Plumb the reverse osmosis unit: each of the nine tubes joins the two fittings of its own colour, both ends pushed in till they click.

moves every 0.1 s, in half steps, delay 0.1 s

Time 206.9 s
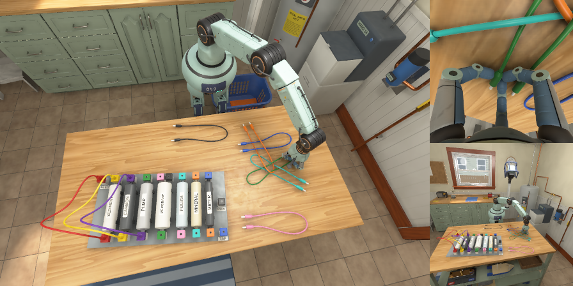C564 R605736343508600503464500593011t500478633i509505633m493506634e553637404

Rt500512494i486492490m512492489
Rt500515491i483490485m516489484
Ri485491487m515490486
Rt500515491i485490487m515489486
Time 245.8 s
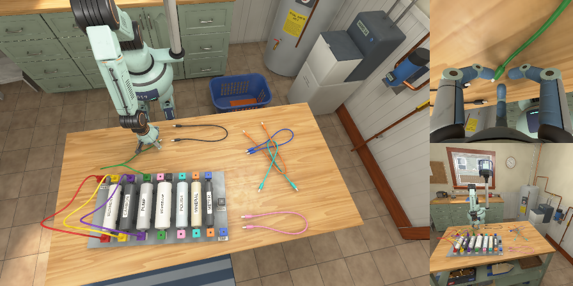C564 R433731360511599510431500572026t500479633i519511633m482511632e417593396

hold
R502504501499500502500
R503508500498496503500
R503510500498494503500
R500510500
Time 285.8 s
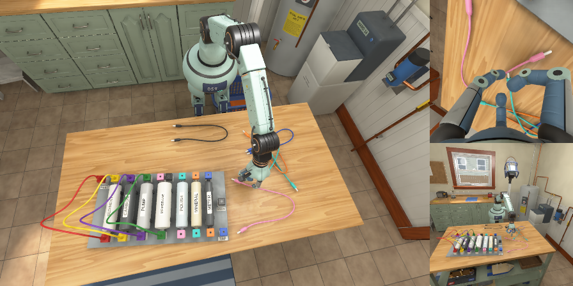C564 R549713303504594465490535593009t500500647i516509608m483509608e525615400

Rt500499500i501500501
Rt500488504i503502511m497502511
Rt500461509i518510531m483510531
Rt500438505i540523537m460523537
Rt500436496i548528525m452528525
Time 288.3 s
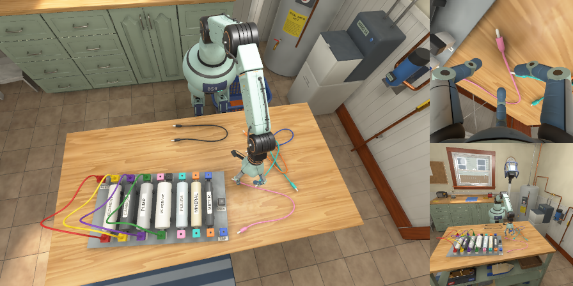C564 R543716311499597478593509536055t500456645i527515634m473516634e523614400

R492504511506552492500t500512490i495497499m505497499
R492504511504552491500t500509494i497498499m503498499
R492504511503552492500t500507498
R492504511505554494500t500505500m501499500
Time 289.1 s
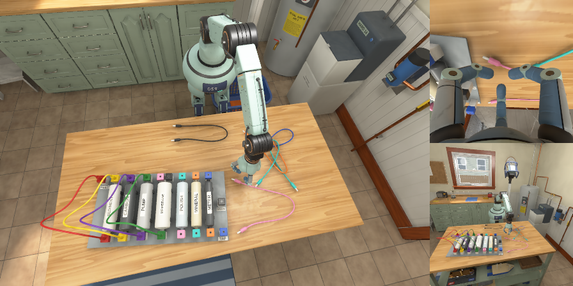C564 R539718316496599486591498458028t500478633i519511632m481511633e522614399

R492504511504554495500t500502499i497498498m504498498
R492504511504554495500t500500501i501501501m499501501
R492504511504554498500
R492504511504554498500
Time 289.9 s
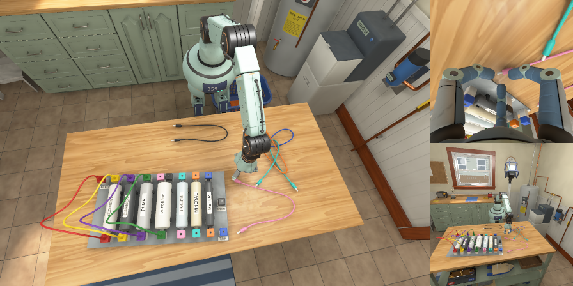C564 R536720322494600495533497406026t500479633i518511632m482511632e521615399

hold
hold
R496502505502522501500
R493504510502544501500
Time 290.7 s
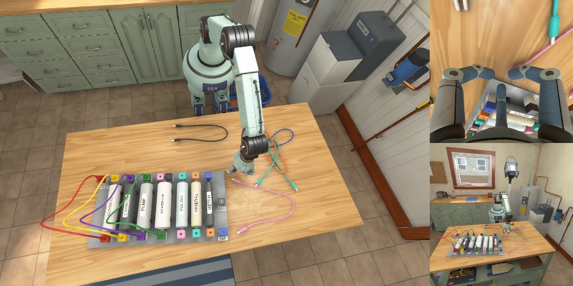C564 R534721324493600499492499400026t500479633i518511632m482511633e521616398

R494502508502540501500
R496502505502526501500
R498500503502514501500
R499500502500508500500
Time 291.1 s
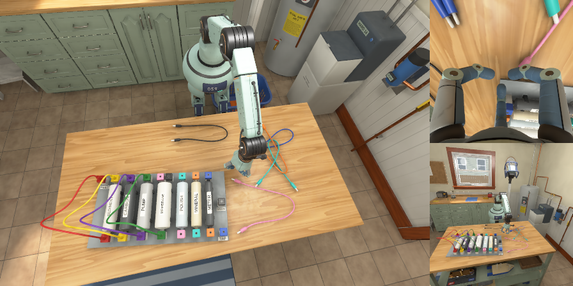C564 R532721326492600503462500407026t500479633i518511632m482511633e520616398

hold
hold
hold
R505510474500496500500
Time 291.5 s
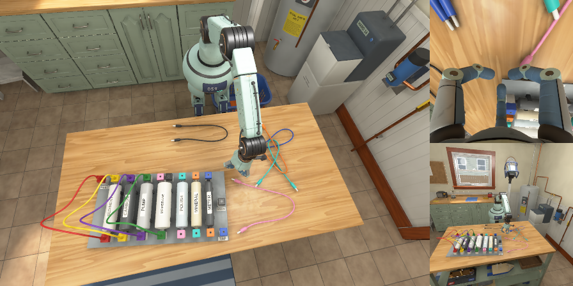C564 R532721326492600503460500408026t500479633i518511632m482511633e520616398

R508520446500494503500
R509526434502492501500
R511526438500492500500
R507532458498494499500
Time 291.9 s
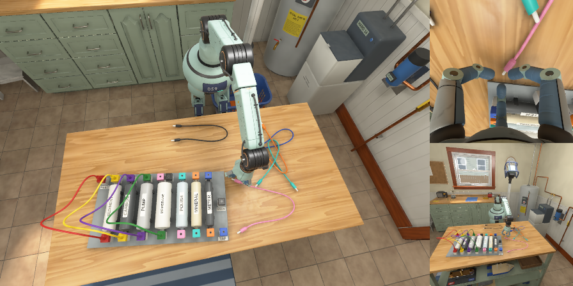C564 R534725315492600504464501407026t500479633i518511632m482511633e521628393

R503536480
R500526493
R501514496
R501504498
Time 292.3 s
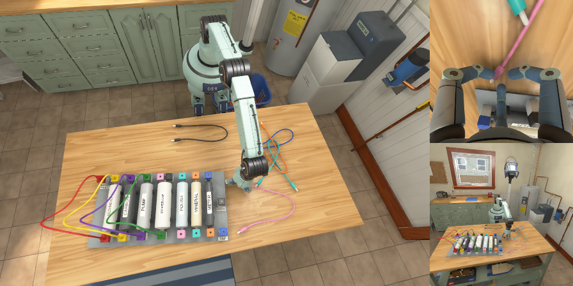C564 R535731311492600503466500406026t500479633i518511632m482511633e522640389

hold
hold
hold
hold
R498504503500504500500
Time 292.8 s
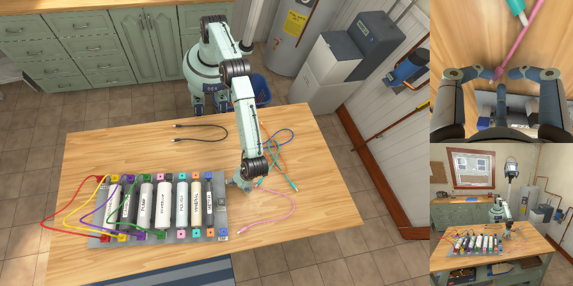C564 R535732311492600503466500406026t500479633i518511632m482511633e522641389

R496508505500508500500
R498510503500506500500
R500510500
R500510500
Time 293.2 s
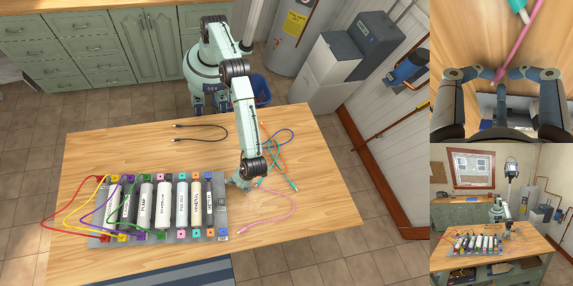C564 R534733312492600503462500407026t500479633i518511632m482511633e522641389

R500510500
R500510500
R500508500
R500508500
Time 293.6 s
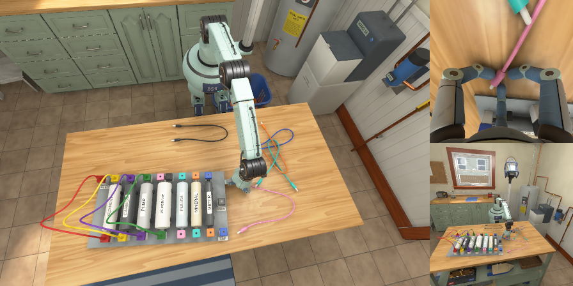C564 R534735311492600503462500407026t500479633i518511632m482511633e522642389

R500506500
R500506500
R500500500i501500501
hold
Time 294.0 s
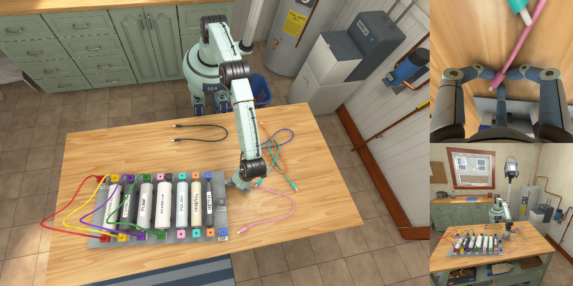C564 R535736311492600503462500407026t500479633i518510632m482511633e522643389

Ri501500502
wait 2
Ri501501501
R499502502t500505500i496498500m504497500
hold
Rt500505500i496497500m504497500
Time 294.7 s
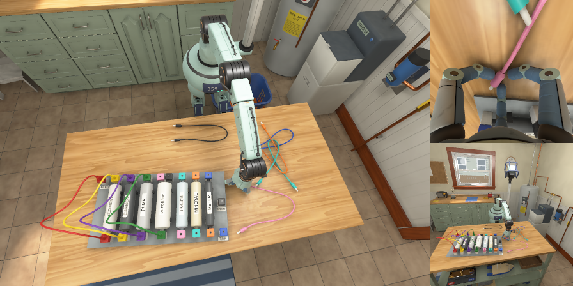C564 R535736311492600503462500407024t500480633i517510632m482510633e522642389

Rt500499500i496498501m499500500
Rt500503497i495497497m506497496
Rt500509494i490494492m512493491
Rt500512492i488492489m515491489
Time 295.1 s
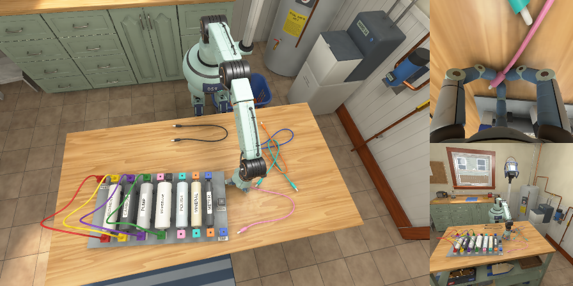C564 R534736312492600503462500407018t500482633i513508633m485509632e522642389

Rt500510495i490493493m510494494
hold
hold
R500502500t500510494i492493494m505492495
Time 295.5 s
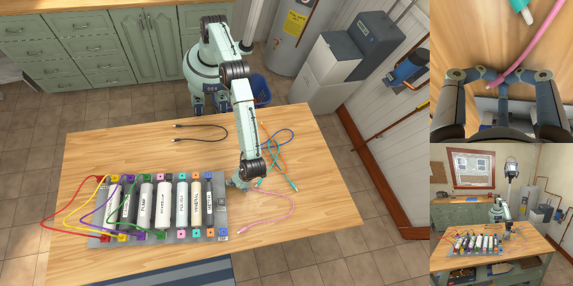C564 R534736312492600503462500407010t500483632i509508630m494508629e522642389

hold
R500502500
hold
R500502500
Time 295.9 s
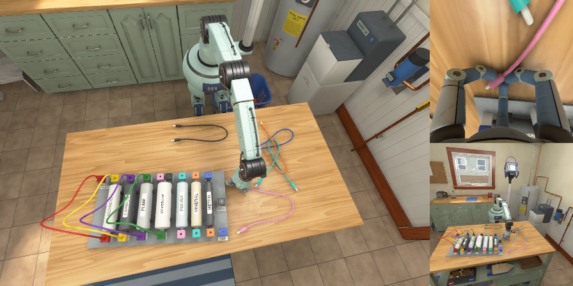C564 R534736312492600503462500407010t500484632i509508630m494508629e522643389

hold
R500504500t500511494i491492493m506492494
Rt500513493i489491491m508491493
R500500500t500514492i488490490m509490491
R500494500i487490489m510489491
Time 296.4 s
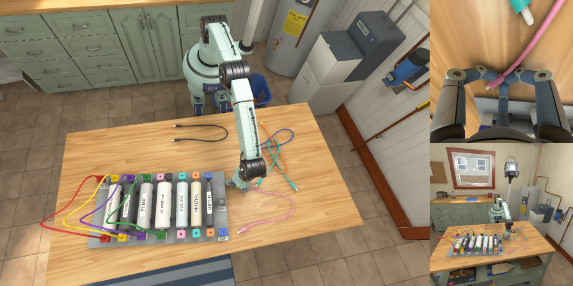C564 R534736312492600503462500407009t500484632i509508630m494509629e522643389

R500486500i488490490m509489491
R500478500t500511494i491492493m505491495
R500472500
R501466498
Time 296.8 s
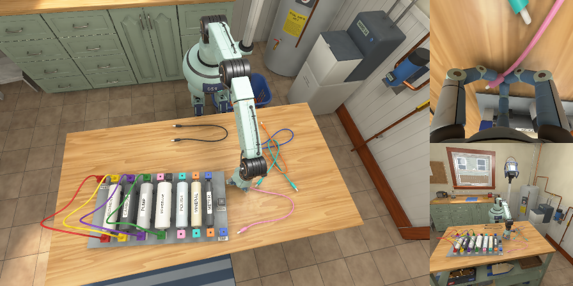C564 R534733312492600503462500407009t500484632i509508631m495509630e522641389

R501470498
R500484500
hold
hold
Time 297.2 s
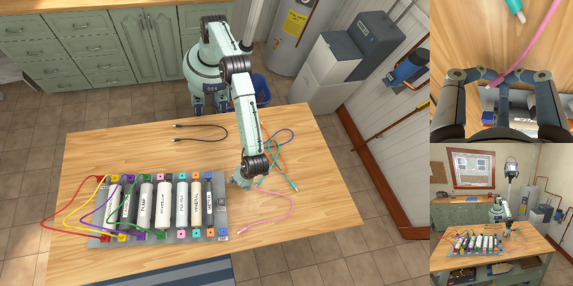C564 R535728312492600503462500407009t500484633i509508631m495509630e521637390

R508466496495484506500
R516428492492466511500
R526396489490450517500t500512493i490491492m506491493
R530380487486442522500i491492493m505491494
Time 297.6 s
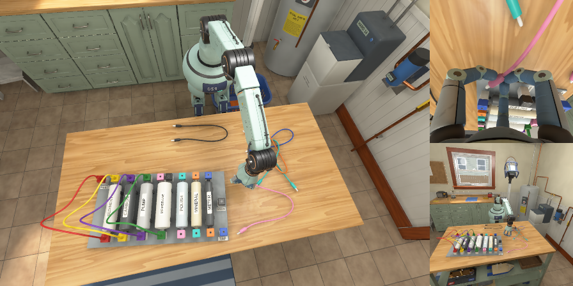C564 R537718310486599497479494402009t500484633i509508631m495509630e523632392

R534368485484438525500i490491492m506491493
R532370487485440526500i491492493m505491494
R532368484486440529500
R531368485485442531500
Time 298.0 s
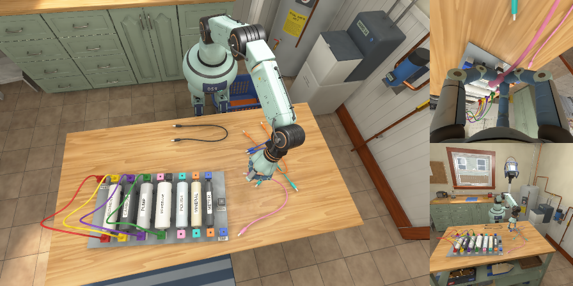C564 R544686306473592473532483407009t500484633i509508631m495509630e530613403

R531370485485444534500i490491492m506490493
R531370485485446534500m505491494
R531370485484450535500m506490493
R529372484483454537500t500514492i488490490m508490492
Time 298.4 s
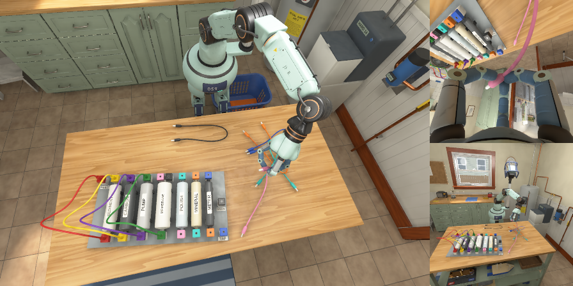C564 R550660303467582453567485427009t500484633i509508631m495509630e533605409

R532372484483456540500t500515491i487489488m509489490
R532370484483458540500t500516490i486489487m510488489
R529372484482464541500
R526372485482466541500
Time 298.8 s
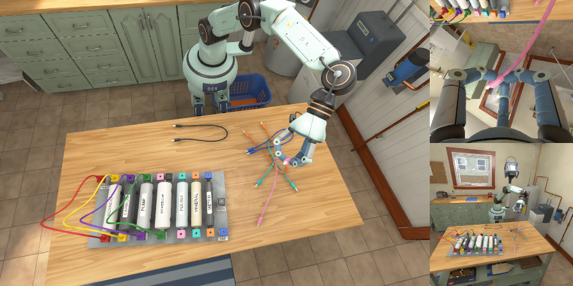C564 R557628298463561430590504456009t500484633i509508631m495509630e536598417

R516372492482470544500
R499374504486476546500
R464396525497480555500
R428426546508486563500
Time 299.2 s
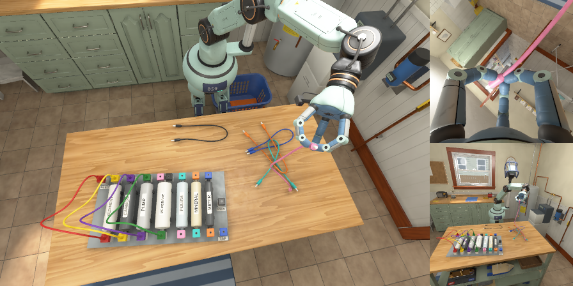C564 R558604298461543418592528471009t500484633i508508631m495509630e537595420

R404464559518490566500t500514491i488490489m508489491
R399498562527492565500t500512493i490491492m506490493
R399518562531492565500t500514492i488490490m508489492
R401526563533492567500t500515491i487489488m509488490
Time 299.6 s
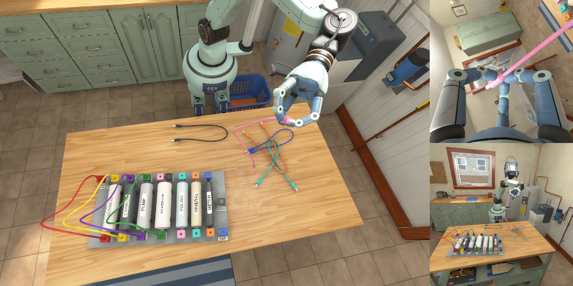C564 R538597310450532420568572486009t500484633i508508631m495509630e526581434

R398530564534494565500t500516490i486489487m510488489
R398530564535496563500
R394530566537496565500
R402528562536496559500
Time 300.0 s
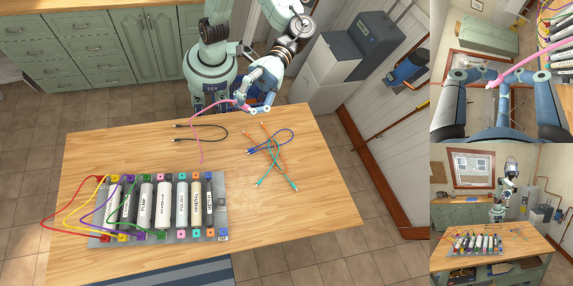C564 R515603324441523423525596510009t500485633i508508631m495509630e515573447

R439518539523500537500
R480506513
R500502500502502501500t500514491i487489489m509488490
Rt500512493i490491492m506490493
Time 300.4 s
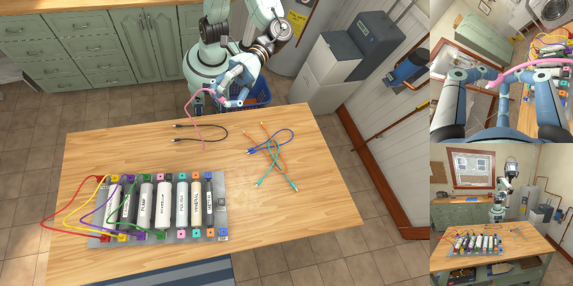C564 R504606331437519425503597522009t500485633i508508631m495509630e510570455

hold
R495502504503500502500
R459512525515500524500
R418522551530498547500
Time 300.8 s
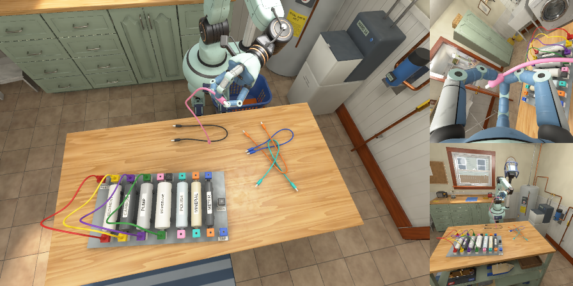C564 R503606332436519425500597524009t500484633i508508632m495509631e510570455

R393526568539500559500
R388528571543502559500t500513492i489490491m507489492
R390530568544504558500t500514491i488489489m509489490
R388532567546506556500t500516490i486489488m510488489
